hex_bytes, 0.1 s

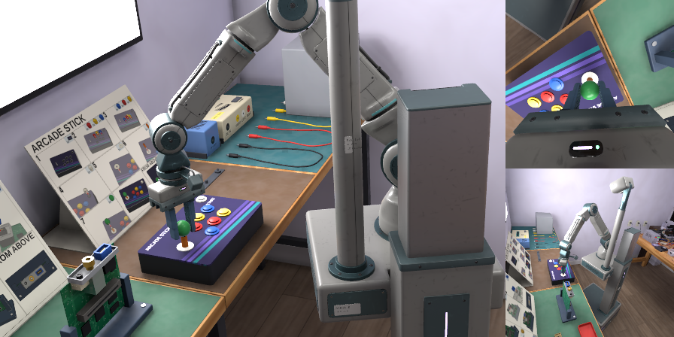R -221 766 1334, 0 100 0, -75 0 -66, 33. Base. Camera 867, -4 43 90, 100 9 0

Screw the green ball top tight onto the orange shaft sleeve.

8008027F47FD7FAADDC54800800800
